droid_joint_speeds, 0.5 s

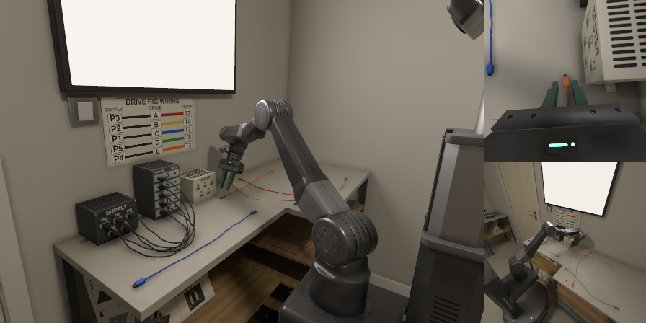R joints 26 57 43 27 94 -118, 641 -232 51, -1 50 -86, 100 2 0, 27. Torso joints 330. Base. Camera -85 652 459, 56 -79 -25, -81 -59 2

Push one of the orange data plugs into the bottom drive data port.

[-0.01, 0.04, -0.02, -0.01, 0.00, -0.04, 0.76, 0.000, 0.000, 0.000, 0.000]
